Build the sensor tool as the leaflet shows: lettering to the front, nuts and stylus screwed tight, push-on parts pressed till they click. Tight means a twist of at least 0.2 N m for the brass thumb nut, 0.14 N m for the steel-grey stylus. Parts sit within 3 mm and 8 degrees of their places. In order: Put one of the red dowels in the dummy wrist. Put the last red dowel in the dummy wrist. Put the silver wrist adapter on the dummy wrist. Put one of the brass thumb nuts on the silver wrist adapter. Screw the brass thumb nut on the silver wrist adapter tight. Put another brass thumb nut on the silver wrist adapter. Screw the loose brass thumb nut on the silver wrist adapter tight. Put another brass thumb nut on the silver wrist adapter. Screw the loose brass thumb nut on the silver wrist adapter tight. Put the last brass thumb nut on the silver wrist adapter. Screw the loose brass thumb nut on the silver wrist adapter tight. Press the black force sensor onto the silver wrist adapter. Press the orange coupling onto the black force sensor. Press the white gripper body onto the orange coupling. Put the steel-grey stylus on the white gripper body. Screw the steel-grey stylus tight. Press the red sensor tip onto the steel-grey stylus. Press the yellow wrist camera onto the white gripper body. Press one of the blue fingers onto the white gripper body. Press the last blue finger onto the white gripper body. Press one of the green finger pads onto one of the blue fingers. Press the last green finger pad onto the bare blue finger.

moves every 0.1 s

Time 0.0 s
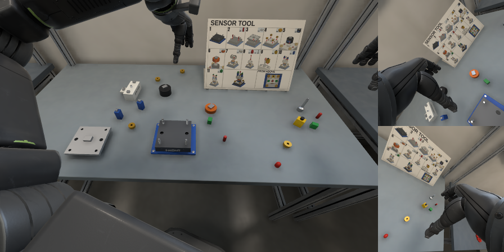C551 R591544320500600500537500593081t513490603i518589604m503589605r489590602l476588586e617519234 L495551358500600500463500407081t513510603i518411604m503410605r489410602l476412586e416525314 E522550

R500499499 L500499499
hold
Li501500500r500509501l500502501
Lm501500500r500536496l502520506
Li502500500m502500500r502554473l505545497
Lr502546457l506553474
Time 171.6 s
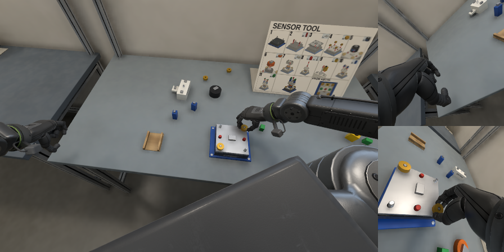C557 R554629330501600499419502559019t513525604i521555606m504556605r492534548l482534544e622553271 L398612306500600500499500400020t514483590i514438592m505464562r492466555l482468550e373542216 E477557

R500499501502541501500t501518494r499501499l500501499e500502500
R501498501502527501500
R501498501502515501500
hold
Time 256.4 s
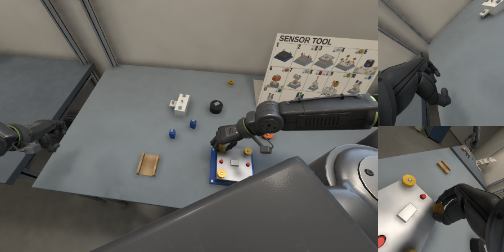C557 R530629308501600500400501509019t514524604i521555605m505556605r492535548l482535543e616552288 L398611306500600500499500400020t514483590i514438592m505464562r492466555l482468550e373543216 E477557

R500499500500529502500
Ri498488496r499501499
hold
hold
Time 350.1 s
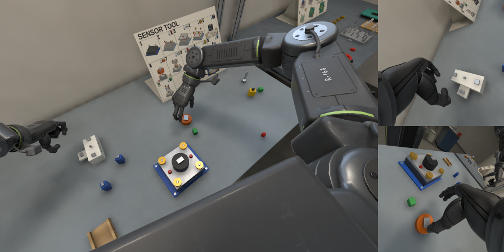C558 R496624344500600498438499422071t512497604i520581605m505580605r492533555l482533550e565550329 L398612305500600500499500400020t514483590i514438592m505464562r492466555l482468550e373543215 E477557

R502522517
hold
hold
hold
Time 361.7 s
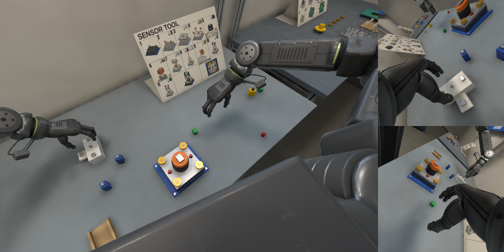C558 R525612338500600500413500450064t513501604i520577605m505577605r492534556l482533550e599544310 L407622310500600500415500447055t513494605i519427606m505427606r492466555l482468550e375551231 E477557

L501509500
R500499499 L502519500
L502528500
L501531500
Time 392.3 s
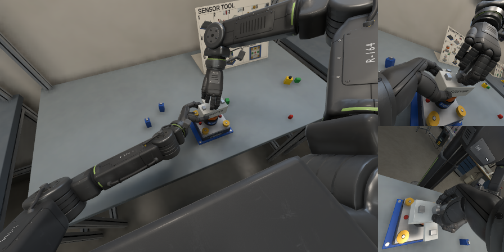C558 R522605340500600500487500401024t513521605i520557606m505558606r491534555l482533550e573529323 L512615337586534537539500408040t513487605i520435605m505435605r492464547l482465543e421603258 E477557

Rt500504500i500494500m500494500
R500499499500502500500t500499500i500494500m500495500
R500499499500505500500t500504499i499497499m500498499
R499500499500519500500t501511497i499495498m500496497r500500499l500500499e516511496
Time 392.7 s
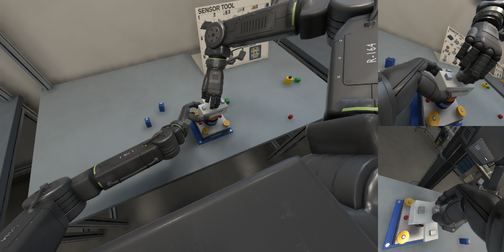C558 R522605340500600500485500401021t513521605i521554606m506555606r491534555l482533550e574529323 L512615337586534537539500408040t513487605i520435605m505435605r492464547l482465543e421603259 E477557

R499500499500535500500t502518495i498492497m499493496r500500497l501500498e533519489
R499500498500552500500t502518494i498490496m499491496e549529481
R500499498500563501500t502518495l501501498e559532471
R500499498500569501500r500500498l501500498e559532465
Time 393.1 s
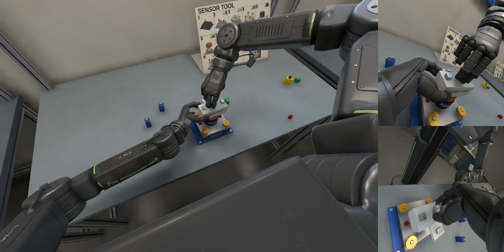C558 R522606340501600500443501418018t513523604i520553605m505554605r491534553l482533548e586536318 L512615337586535537539500408040t513487605i520435605m505435605r492464547l482465543e421603258 E477557

R500498499501571501500i499491497r500500498
R500498499500570501500r500500498l500500498
R499498499500567501500
R499499499500561502500i498490497m500490496r500500498l500500498e529513470
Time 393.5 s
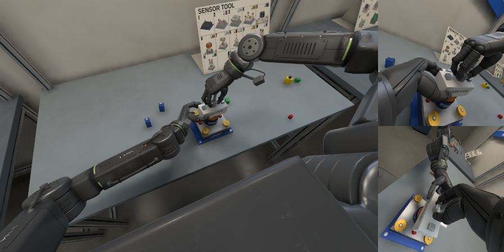C558 R522606340502600500402502480017t513525604i521554605m505555605r492534551l482533546e602542307 L512614337586534537539500408040t513487605i520435605m505435605r492464547l482465543e421603259 E477557

R499499499501556502500
R499499499501552502500
R499499499501550501500t500516495i498489497r500501498l500501499
R499499499501550501500
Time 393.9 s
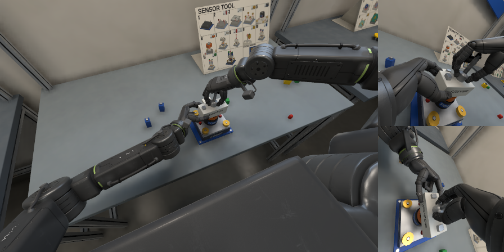C558 R522605340501600500407501538017t514525604i520554605m505555605r492534549l482533544e608545300 L512614337586534537539500408040t513487605i520435605m505435605r492464547l482465543e421603259 E477557

R499499499501552501500
R499499499501557501500
R499498500501561501500
R499498500502558501500r500501499l500501499
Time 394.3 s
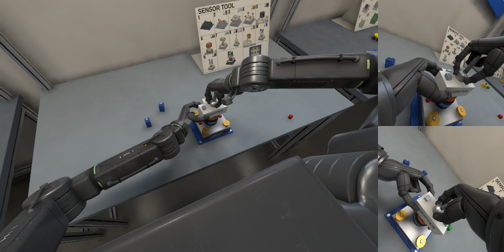C558 R521605340500600499444501583017t513525604i521553606m505555605r492535548l482534544e606545302 L512614337586534537539500408040t513487605i520435605m505435605r492464547l482465543e421603259 E477557

R499498500502550500500e471488532
R500498500502534500500
hold
Rt501514495i498492497m500492497
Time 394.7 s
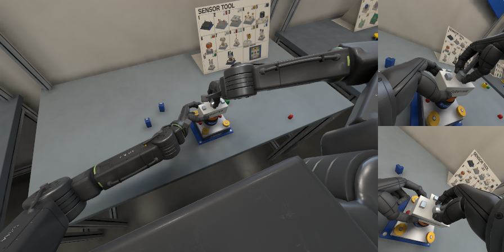C558 R521606340499600500485500599017t513524605i520552605m505554605r492536547l482535543e599543310 L513615337586534537539500408040t513487605i520435605m505435605r492464547l482465543e421603259 E477557

Rt501516494i498492497m500492497
Rt501518494i498491497m500491497
hold
Rt501513496i499493498m500494498
Rt500505499i500498499m500498499
R500499498500499500500t500499500i500501500m500501500
R500499498500498500500t500499500m500501500
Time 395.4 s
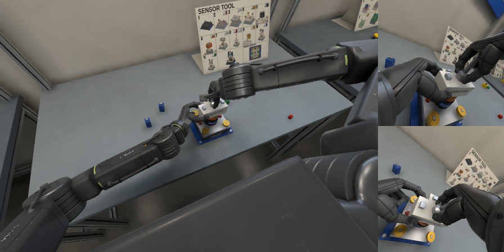C558 R521606340500600501487499599019t513522604i521553605m506555605r492536547l482535543e598543310 L512615337586534537539500408040t513487605i520435605m505435605r492464547l482465543e421603258 E477557

R500499498500494500500t500498500i499502500m500502500
R500499498500481499500t500498500i500502500m500502500
R500499498500466499500t500495500i500507500m500505500r500500501l500499501
R500500498499452499500i500506500r500498503
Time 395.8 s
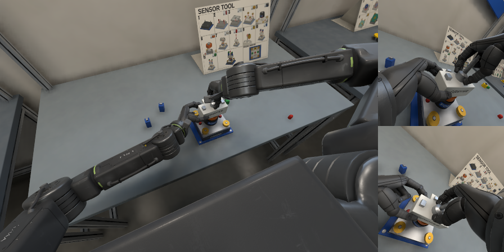C558 R522606340500600500471500596025t513520604i520557606m506558606r492536547l482535543e602543307 L512615337586534537539500408040t513487605i520435605m505435605r492464547l482465543e421603258 E477557

R500499499500444500500t500498500r500499505l500498504
R500498500500442501500r500499503l500499503
R500498500501443502500m499501500r500500502
R499498500501446502500r500500502l501500504
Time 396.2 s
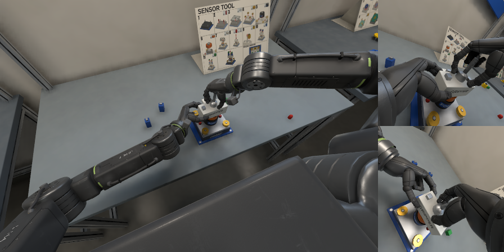C558 R522606340502600499422502562032t513517604i520562606m506561606r492534551l481533546e608546300 L512615337586534537539500408040t513487605i520435605m505435605r492464547l482465543e421603259 E477557

R499498500501447502500
R498497500501446502500
R499497500500443501500r500500502
R498498500500439501500
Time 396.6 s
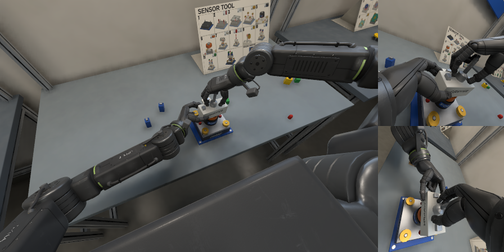C558 R522606340501600500401501517032t513517604i520562606m505562606r492534553l482533550e606545302 L512615337586534537539500408040t513487605i520435605m505435605r492464547l482465543e421603258 E477557

R498498499499435501500r500500502e466493535
R498498499499432501500
R498497498499431501500e454491539
R498497498499431501500
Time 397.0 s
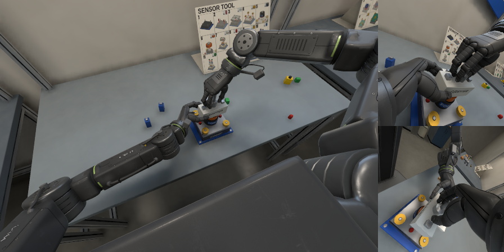C558 R522606340501600501414501450032t513517604i520562606m505562606r492534555l482533550e595543313 L512614337586534537539500408040t513487605i520435605m505435605r492464547l482465543e421603259 E477557

R498498498500433500500e446478534
R498499498500441500500e442463529
R499499499500451499500e442451521
R501498500500467499500e454459513
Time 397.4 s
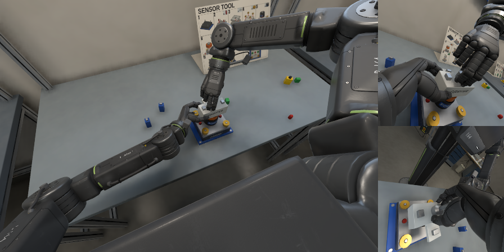C558 R521606340499600500466500406032t513517604i520562606m505562606r492534555l482533550e579534322 L512615337586534537539500408040t513488605i520435605m505435605r492464547l482465543e421603258 E477557

hold
hold
hold
hold
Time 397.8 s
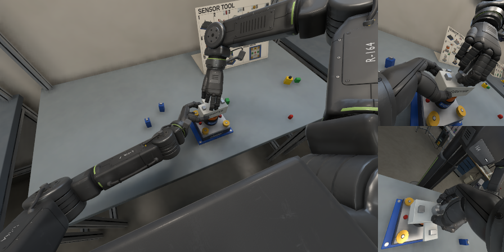C558 R522605340499600500487500401032t513517604i520562606m505562606r492534555l482533550e573528323 L512615337586534537539500408040t513487605i520435605m505435605r492464547l482465543e421603258 E477557

hold
Rt500502500i500497500m500497500
Rt500505500i500494500m500494500
R500499498501501500500
Rt500504500i500494500m500494500
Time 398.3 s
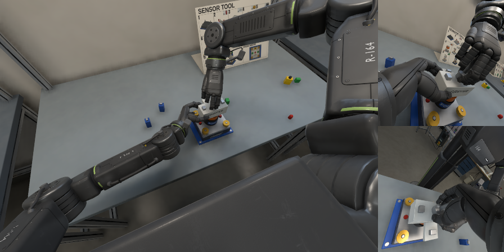C558 R522605340499600500487500401023t513521604i520557606m505557606r492534555l482533550e573528323 L512615337586534537539500408040t513487605i520435605m505435605r492464547l482465543e421603258 E477557

R500499498500502500500t500504500i500494500m500494500
R500499499500505500500t500499500i500494500m500494500
R500500499500519500500t500503499i499498499m500498499e518513496
R500500499500535500500t501510497i499496498m500495497r500500499l500500499e535521489
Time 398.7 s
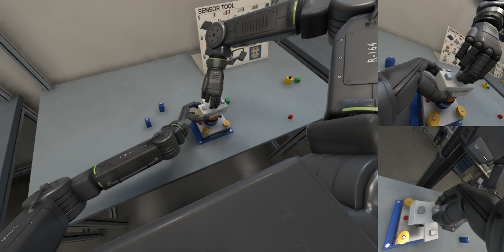C558 R522605340499600500484500401020t513521605i521553606m505554607r492534555l482533550e575529323 L513615337586534537539500408040t513487605i520435605m505435605r492464547l482465543e421603258 E477557

R500500499500552500500t502518495i498493497m500493496r500500497l500500498e550531481
R500500498500563500500t502518495i499491497m500491496e558535472
R500499498500569500500l501500498e558535466
R500499498500571501500r500500498l501500498
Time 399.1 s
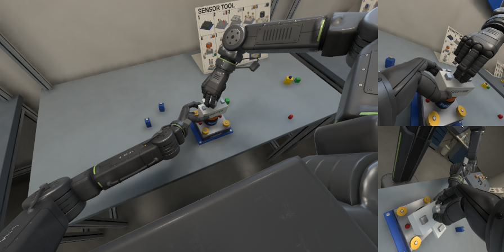C558 R522606340501600501429501430017t512523604i521553605m505554605r492534552l482533548e591538316 L512614337586534537539500408040t513487605i520435605m505435605r492464547l482465543e421603258 E477557

R500499499500570501500r500500498
R500499498500568502500t503517495r500500498l500500498
R500499498501562502500
R499499498501557502500t503516495i498491497m500490496r500500498l500500498
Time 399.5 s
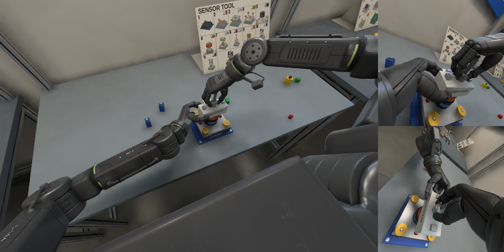C558 R522606340502600500400502496017t512525604i521554605m505555605r492534550l483533546e604543304 L513614337586534537539500408040t513487605i520435605m505435605r492464547l482465543e421603259 E477557

R499498498501552502500 Lt502464487
R499499498501550502500
R499498498501550502500i497490497m499489496r499501498l500501499
R499499498501552501500
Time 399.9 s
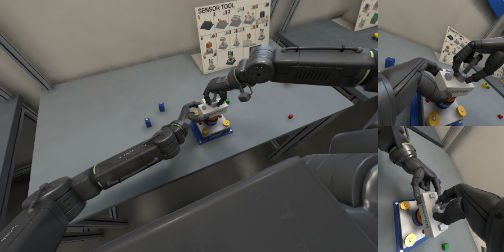C558 R522606340501600500413501549017t513525604i521554605m506555605r492534549l482533544e608545299 L512614337586534537539500408040t512488604i520435605m505435605r492464547l482465543e421603259 E477557

R499499498501557501500
R499499499501561501500
R499498499502558501500r500501499l500501499
R498498499502550501500e469490532
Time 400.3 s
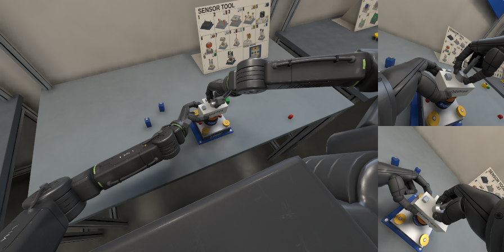C558 R522606340500600499458501591017t514525604i520554605m505554605r491535547l482535543e604544304 L512614337586534537539500408040t512488604i520435605m505435605r492464547l482465543e421603259 E477557

R499498499502534501500
R499498499501519500500
hold
hold
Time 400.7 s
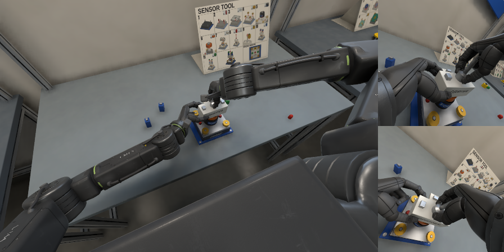C558 R522606340499600500485500599017t514524604i520554605m505553605r491536547l482535543e599542310 L512614337586534537539500408040t512487604i520435605m505435605r492464547l482465543e421603258 E477557

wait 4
Rt500509498i499495499m500496498
Rt500501500i500500501m500499500
R499499498500498500500t500499500i500501500m500501500
R500499498500495500500t500499500i500502500m500502500
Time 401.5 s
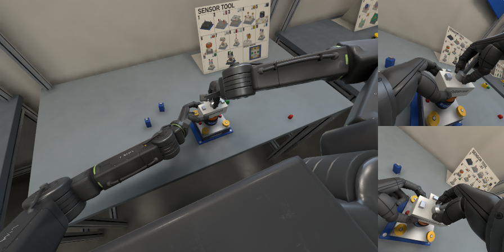C558 R521605340500600500486500599020t513522605i520555606m505555606r491536547l482535543e598542310 L512615337586534537539500408040t512487604i520435605m505435605r492464547l482465543e421603258 E477557

R500499498500482500500t500498499i500502499m500502499
R500499499500466500500t500498500i500503500m500503500
R500500499500452500500t500495500i500505500m500507500r500500502l500498502
R500499499500443500500t500496500m500505500r500499503l500499502
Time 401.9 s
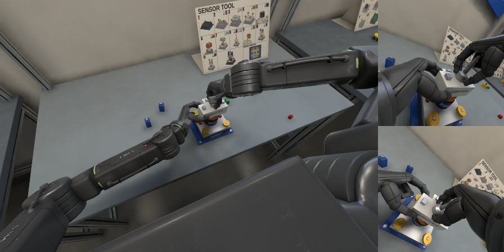C558 R521606340501600499459501591026t513520604i520558606m505558606r491536547l482535543e604544305 L512615337586534537539500408040t512487604i520435605m505435605r492464547l482465543e421603259 E477557

R500499499501442501500t499497500r500498506l501498505
R500498500501444501500r500499505l500500503
R500498500501446502500r500500503l500500502
R499497500501448502500r500500502l500500501
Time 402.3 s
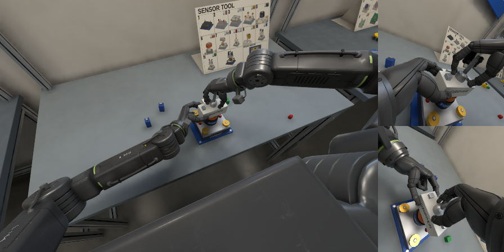C558 R522606340502600499417502556032t513517604i520561606m505562605r492534553l482533547e608546300 L512615337586534537539500408040t512487604i520435605m505435605r492464547l482465543e421603259 E477557

R499497500501446502500r500500502l500500501
R498498500500443501500
R498498499500438501500r500500502l500500501
R498498499500435501500e466493535
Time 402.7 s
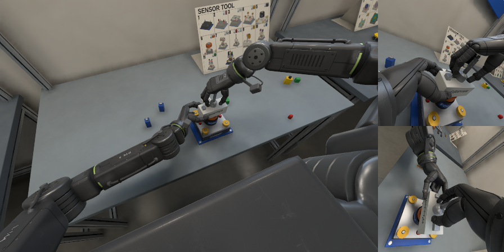C558 R522606340502600500400502493032t513517604i520561606m505562605r492534555l481534548e604545305 L512615337586534537539500408040t512487604i520435605m505435605r492464547l482465543e421603259 E477557

R498498499499432501500l501500501
R498498498499431501500e454491539
R498498498499431500500
R498499498499433500500l500500501e446479534
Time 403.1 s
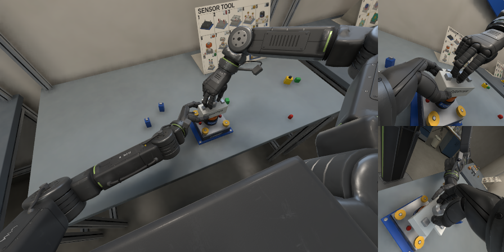C558 R522605340500600501431500428032t513517604i520561606m505562605r492534556l482533549e592542315 L512614337586534537539500408040t512488604i520435605m505435605r492464547l482465543e421603258 E477557

R499499498500441500500e443462528
R500498499500451499500l500499501e443452521
R501497500501467499500e457460512
hold
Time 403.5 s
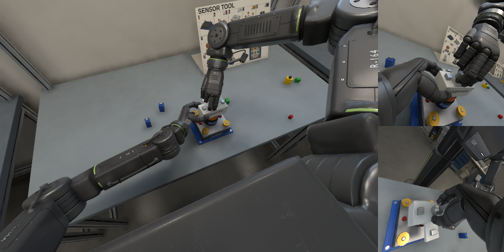C558 R521606340499600500481500402032t513517604i520561606m505562605r492534556l482533550e576531323 L513615337586534537539500408040t512488604i520435605m505435605r492464547l482465543e421603258 E477557

hold
R501499499
R501500498500499499500
hold
